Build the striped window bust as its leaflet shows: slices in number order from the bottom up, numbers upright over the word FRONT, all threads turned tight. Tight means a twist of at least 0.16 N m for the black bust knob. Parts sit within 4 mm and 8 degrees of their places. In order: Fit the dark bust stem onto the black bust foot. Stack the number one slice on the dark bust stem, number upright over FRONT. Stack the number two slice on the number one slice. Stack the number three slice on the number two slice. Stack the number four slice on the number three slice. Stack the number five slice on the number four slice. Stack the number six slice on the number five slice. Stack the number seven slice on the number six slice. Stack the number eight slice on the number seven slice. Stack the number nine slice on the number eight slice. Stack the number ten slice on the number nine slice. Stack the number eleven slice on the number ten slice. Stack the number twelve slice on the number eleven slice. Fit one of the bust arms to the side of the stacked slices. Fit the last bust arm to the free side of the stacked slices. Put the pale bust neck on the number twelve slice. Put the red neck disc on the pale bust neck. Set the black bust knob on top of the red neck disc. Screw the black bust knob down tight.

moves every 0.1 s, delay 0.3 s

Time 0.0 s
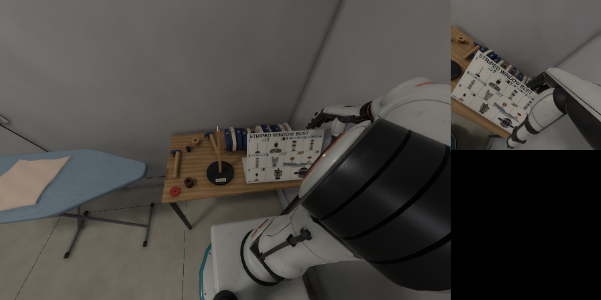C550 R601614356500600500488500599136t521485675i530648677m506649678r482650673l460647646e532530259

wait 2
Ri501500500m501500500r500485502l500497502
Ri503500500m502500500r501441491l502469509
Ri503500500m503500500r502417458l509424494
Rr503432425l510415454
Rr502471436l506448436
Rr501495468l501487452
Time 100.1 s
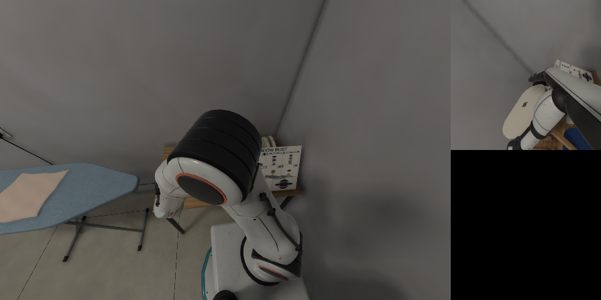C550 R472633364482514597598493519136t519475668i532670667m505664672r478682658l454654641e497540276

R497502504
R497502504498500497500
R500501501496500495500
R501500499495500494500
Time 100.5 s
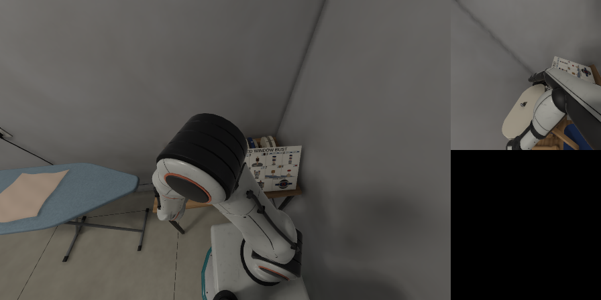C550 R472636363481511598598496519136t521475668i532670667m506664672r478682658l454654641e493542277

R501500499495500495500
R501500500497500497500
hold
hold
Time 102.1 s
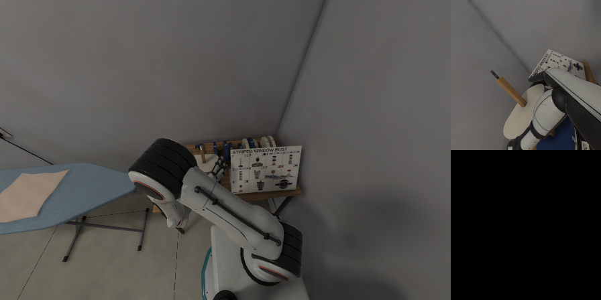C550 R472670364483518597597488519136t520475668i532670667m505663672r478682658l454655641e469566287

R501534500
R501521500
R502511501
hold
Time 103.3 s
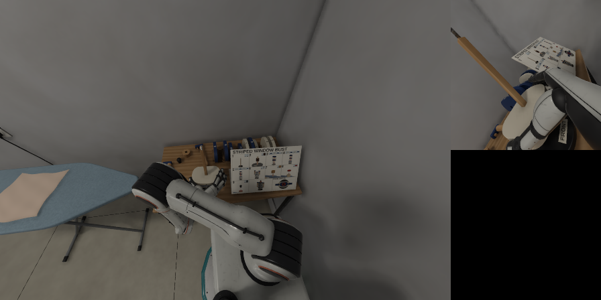C550 R472699364483520597597488520136t521474667i532669668m506663672r478682658l454655641e456592292

Rt501498499i500504498m500502498r500503497l500503498
Rt500493497i500508494m500506494r501503495l501505496
Rt500488493i499509491m500509491r502500495l504510491
Rt500489492i498505492m500507492r503495498l504510491
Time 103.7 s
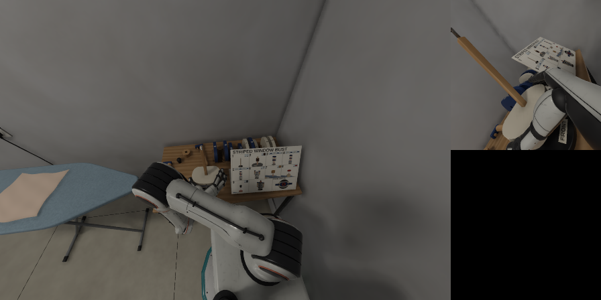C550 R472699364483520596597488520136t520472666i532669668m506665671r478683657l454656640e456592292

Rt501495494i498501495r502492501l503508492
R501499500t501500498i499497499r502493502
Rt502501500i500497501m500500499r501496502l501502498
Rm500499500r501498501
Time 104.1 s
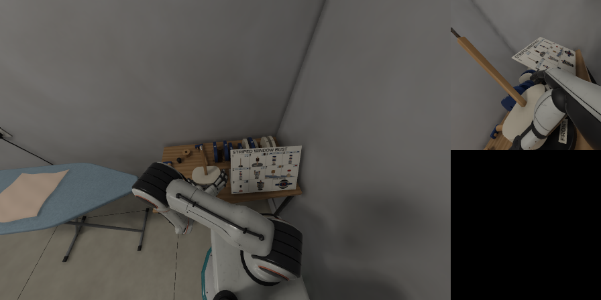C550 R472699364483520596597488520136t520458659i531677660m506673662r480682652l457667631e456592292

Ri500499501r500498501
R502497499t502502502
R503491494
R505485488500501501500t501502502i500499500
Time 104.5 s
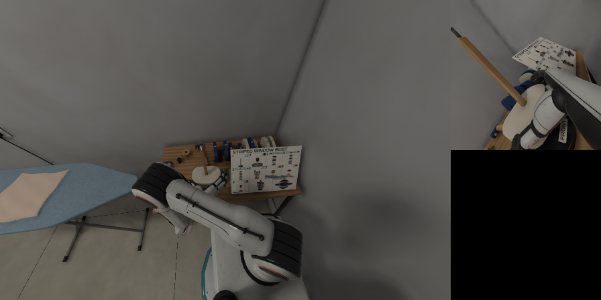C550 R472699364483520596597488520136t521456655i530674659m506673661r482675655l459670628e456592292

R514479481500506503500
R524477477500511505500t499501502
R535478477500517508500t499499502
R543481479500521511500t499499501
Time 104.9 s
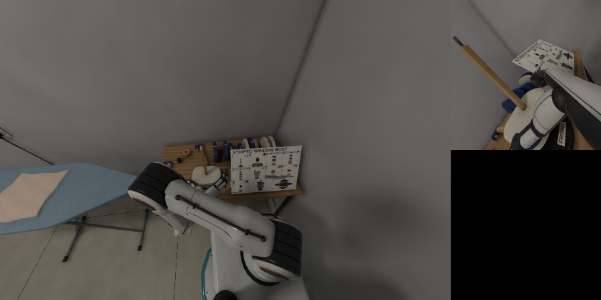C550 R473694360484520597598489519136t522458657i530672660m506673661r482674655l459670627e457588289

R545484481501523512500
R545486481501524513500t500501501
R542488483501524513500
R539489484501523514500
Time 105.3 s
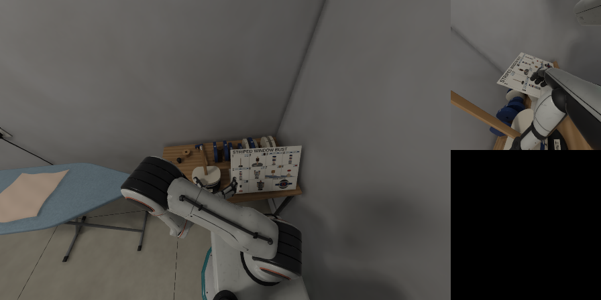C550 R490685350507519598600502492136t521457660i530672659m506673661r482674655l459670627e461576285

R536490485502522515500
R534491486502523515500
R530493488503522515500
R526495491504522516500
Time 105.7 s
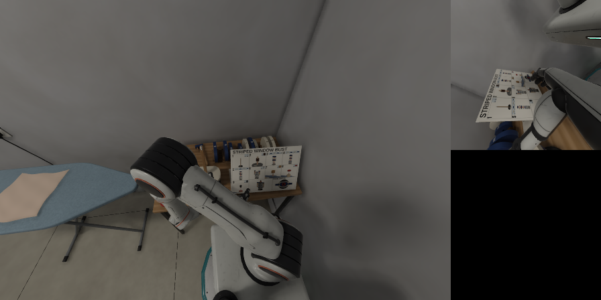C550 R509680342535521591589523461136t521459661i530672659m506673661r482674655l459670627e470564288

R523495493505522516500
R519495495505521516500
R515496498506520515500
R513496500507520515500
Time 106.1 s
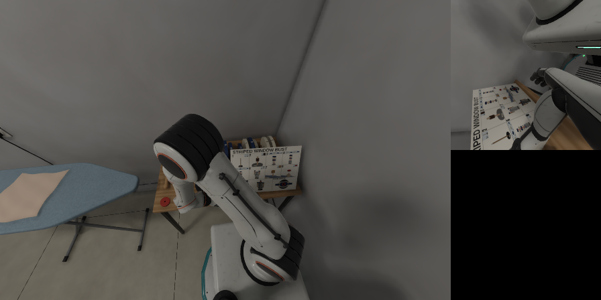C550 R522678336558526577564544437136t521459661i530672659m506673661r482674655l459670627e484553291

R510496503508520516500
R507496505508519515500
R504495509509519515500
R502494511509519515500
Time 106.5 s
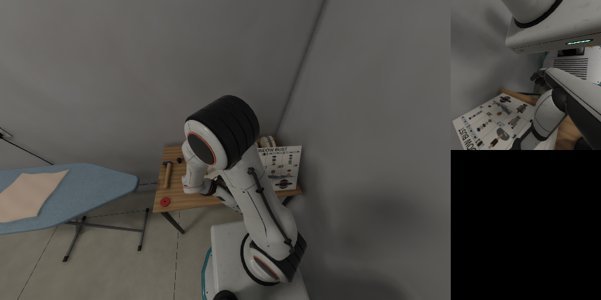C550 R529677335572534561531563428136t521459661i530672659m506673661r482674655l459670627e499544292

R500493514510519515500
R497492517510519515500
R495491521510519514500
R494489523511518514500
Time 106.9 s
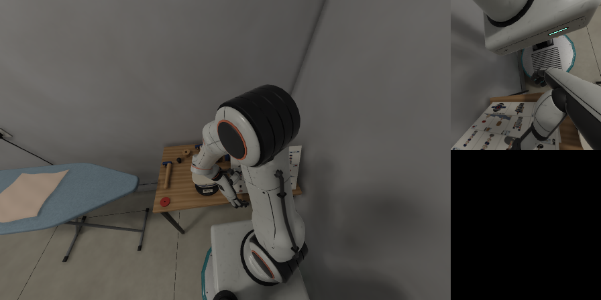C550 R530675338578544544494575435136t521459661i530672659m506673661r482674655l459670627e511538290

R493487526511518514500
R492486528511518514500
R491485531511518514500
R491484533512518514500
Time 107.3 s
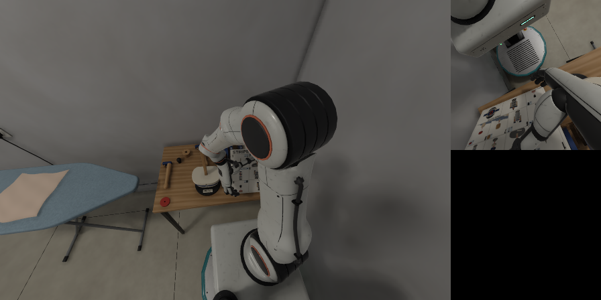C550 R527672346578556529460580454136t521459661i530672659m506673661r482674655l459670627e520535286

R491483535512518514500
R491482537511518514500
R491481539511518514500
R492480541511519514500
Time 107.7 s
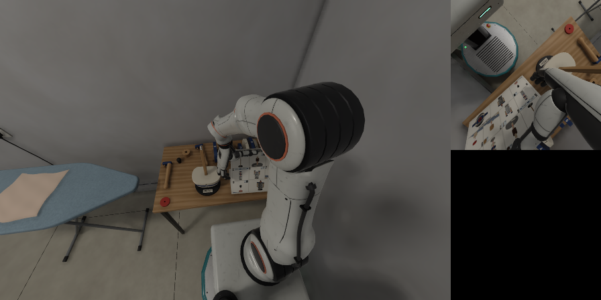C550 R523666360572568517434574484136t521459661i530672659m506673661r482674655l459670627e525534284

R494481542510519514500
R495483543510519514500
R498485545510519514500
R501487545510519513500
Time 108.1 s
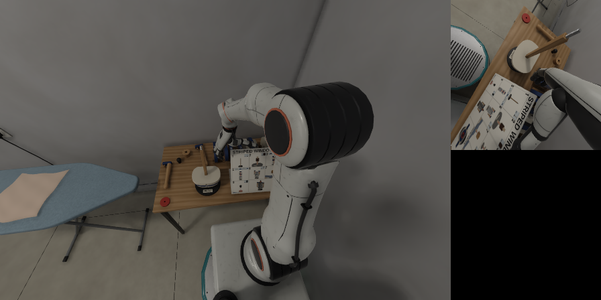C550 R518658377560579510420558516136t521459661i530672659m506673661r482674655l459670627e528534284

R505492545509520513500
R508498544507521513500
R514507542506521511500
R519515539506522510500
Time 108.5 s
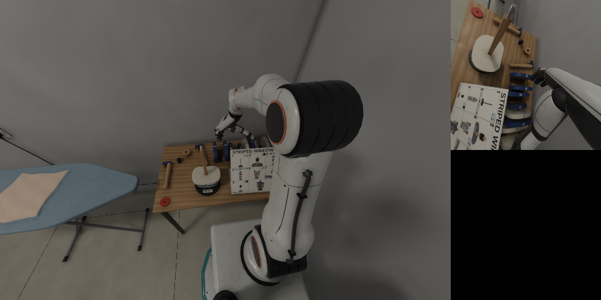C550 R517653397545589505421537548136t521459661i530672659m506673661r482674655l459670627e530535290

R527527532504522508500
R534538527502522507500
R538547522501522506500
R539550518501522505500
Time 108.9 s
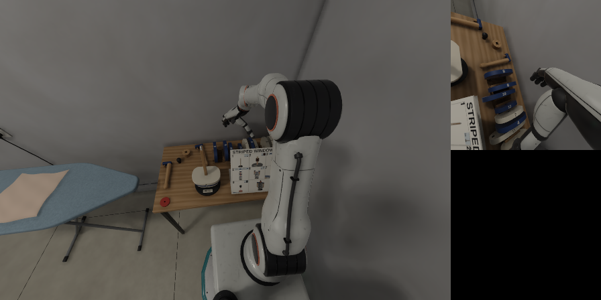C550 R523657415530595499437521575136t521459661i530672659m506673661r482674655l459670627e532540300

R536547515501519504500
R531540512501516503500
R522528508501511502500
R512516503501506501500
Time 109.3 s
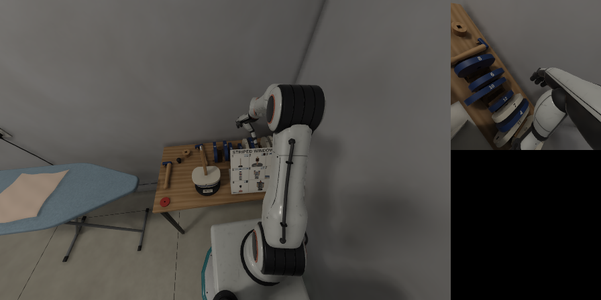C550 R539677424519598489465517592136t521459661i530672659m506673661r482674655l459670627e537549315

R505507501
R501504499501501499500
hold
hold
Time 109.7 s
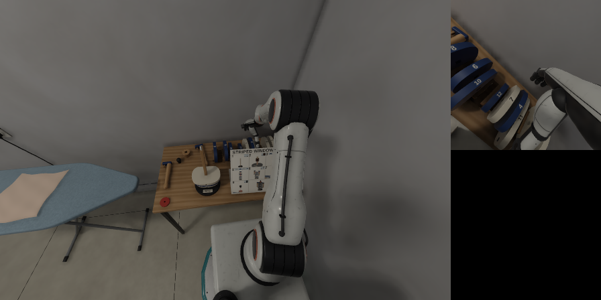C550 R547687427513598487478516596136t521459661i530672659m506673661r482674655l459670627e541556322

hold
hold
hold
R499499499
R499499498
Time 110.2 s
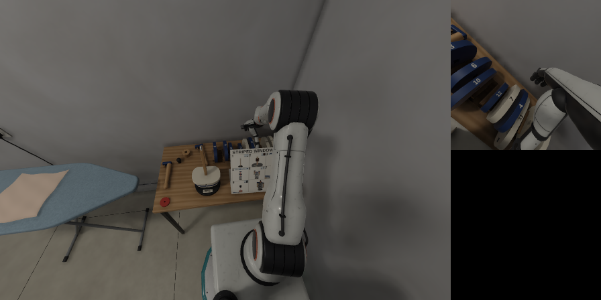C550 R547688427514598487479516597136t521459661i530672659m506673661r482674655l459670627e541556323

R499499498
hold
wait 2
R500509500
R501520500
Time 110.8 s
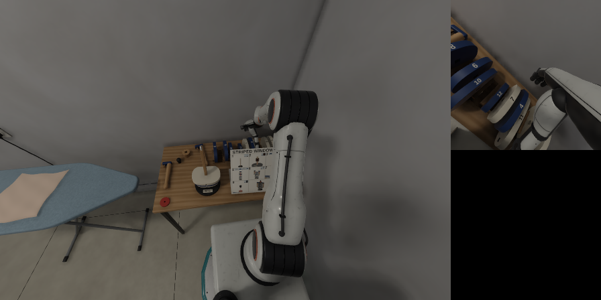C550 R547688427514598487479516596136t521459661i530672659m506673661r482674655l459670627e541556323

R501532500499499501500
R501537500
R501539499
R500534500
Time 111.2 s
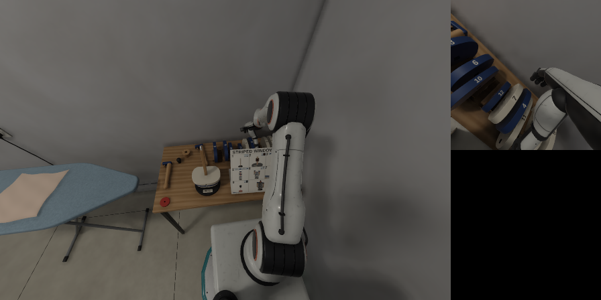C550 R547694428514598487479516596136t521459661i530672659m506673661r482674655l459670627e541558325

R500525499
R500514499
R500505500
hold
